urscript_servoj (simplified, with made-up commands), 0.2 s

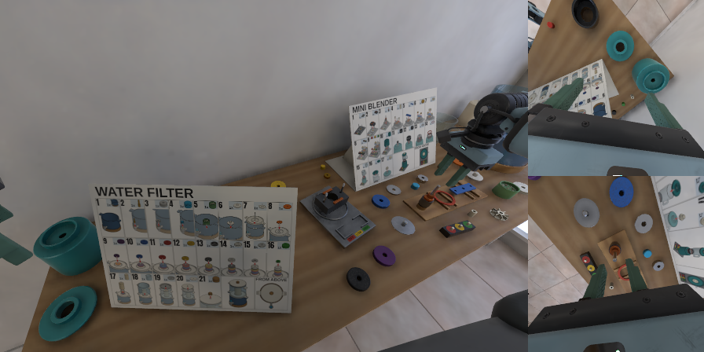R joints 116 69 -93 60 -88 85 -95, 512 -628 147, 0 1 -100, 100 -8 0, 35. L joints 143 64 -105 110 -77 94 -5, 460 342 269, 0 0 -100, 77 64 0, 110. Torso joints 392. Base. Head -12 43. Camera 200 -18 561, 71 -16 -69, -21 -98 0
right: servoj([2.0271, 1.2046, -1.6219, 1.0479, -1.5326, 1.4916, -1.6528])
right: rq_move(174)
left: servoj([2.5014, 1.1216, -1.8298, 1.9261, -1.3401, 1.6393, -0.0841])
left: rq_move(0)
set_torso([0.392])
set_base([0.000, 0.000, 0.0000])
set_head([-0.2155, 0.7554])

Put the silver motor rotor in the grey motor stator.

right: servoj([2.0220, 1.2107, -1.6235, 1.0639, -1.5380, 1.4798, -1.6422])
set_base([0.000, 0.000, 0.0001])
